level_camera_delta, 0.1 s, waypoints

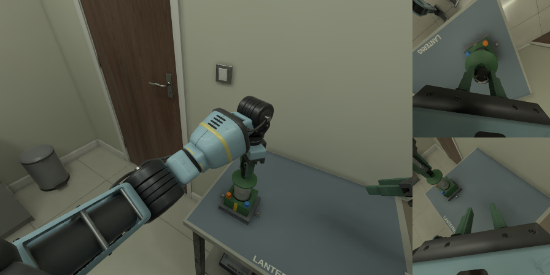R 418 365 304, -26 75 60, 92 0 40, 38. L 127 443 438, 0 100 -1, -22 1 97, 33. Base. Camera 629, 0 58 81, 100 0 0

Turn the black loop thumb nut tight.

R500500500 L500500500500589499486 B500500500
